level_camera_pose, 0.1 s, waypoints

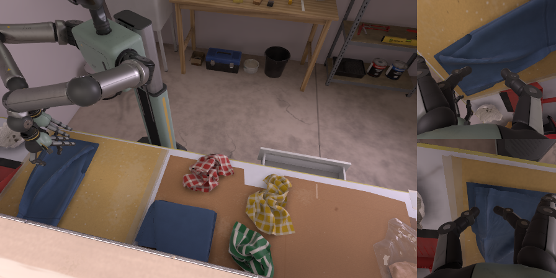R -810 1052 840, 0 100 0, 100 0 -1, 26, tips 0 -22 145, 23 98 133, 0 21 146, -23 103 129. L -678 946 622, 0 100 0, -63 0 -78, 54, tips 0 37 145, 23 -103 129, 0 -35 146, -23 -103 129. Base. Camera 1979, 0 79 61, 100 -1 0
R297763460500600500600500499026t500500500i500500500m500500500r500500500 L330737405500600500437500422054t500500500i500500500m500500500r500500500 B500500500

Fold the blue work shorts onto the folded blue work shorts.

R298768461500600501599500490026i500503498r500499500 L330737405500600499437500422055
